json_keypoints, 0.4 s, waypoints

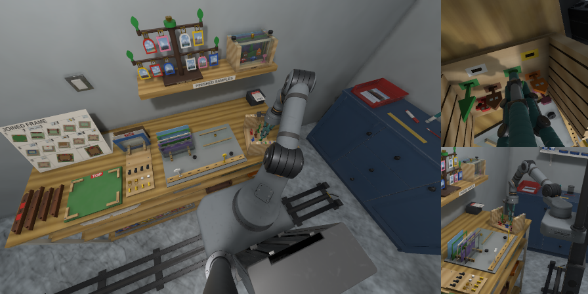R 467 -325 69, -8 20 -98, -97 -23 3, 11. Camera 5 146 863, 51 -18 -84, -34 -94 0
{"arm": {"points": [475.6, -349.1, 185.8, 481.7, -321.4, 68.1, 451.4, -328.6, 69.0]}}

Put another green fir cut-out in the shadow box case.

{"arm": {"points": [479.9, -341.0, 184.8, 479.8, -321.0, 66.0, 459.9, -325.7, 67.0]}}
